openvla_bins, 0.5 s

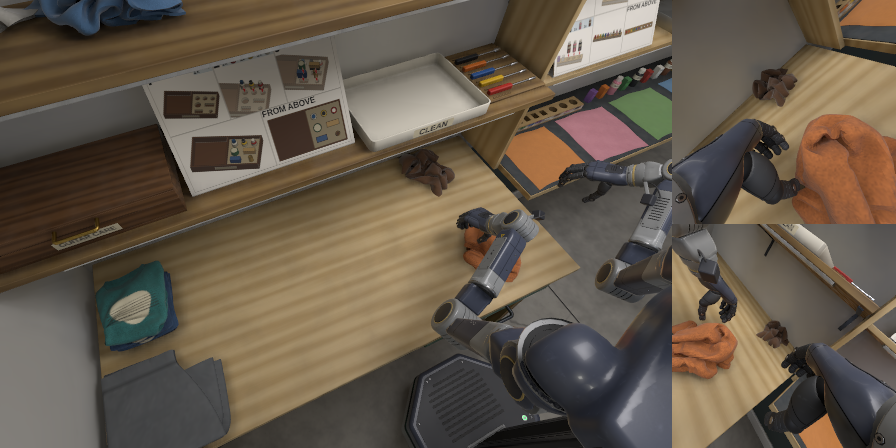R 720 -100 1085, -20 41 89, -79 -60 10, 69, tips 15 5 124, 21 89 125, 4 89 125, -12 90 122, -27 89 109. L 445 26 1149, 1 55 84, 34 78 -52, 45, tips 15 -17 125, 21 -77 125, 4 -77 125, -13 -77 121, -28 -79 109. Base. Camera 1063, -1 -55 -84

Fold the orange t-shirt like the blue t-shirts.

128 128 128 128 128 128 185 128 128 128 128 128 128 128 128 128 128 128 128 128 128 128 128 138 146 128 128 128 119 128 128 128 128 128 128 128 128 128 128 128 128 128 128 128 128 128 128
